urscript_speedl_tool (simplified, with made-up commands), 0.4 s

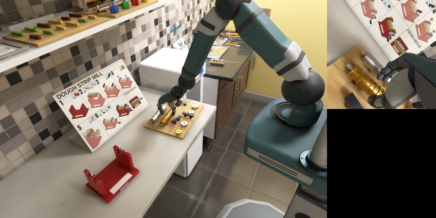R -30 675 885, 6 99 8, -88 1 47, 42, tips 15 21 124, 21 73 125, 4 82 127. Base. Camera 1585, -5 59 81, 100 8 0

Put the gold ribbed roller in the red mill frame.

speedl(in_tool([-0.005, 0.011, -0.011, 0.07, 0.00, -0.01]), a=5)
rq_move(156)
set_thumb([0.000, 0.000, 0.000])
set_index([0.000, 0.000, 0.000])
set_middle([0.000, -0.020, -0.005])
set_base([0.000, 0.000, 0.000])
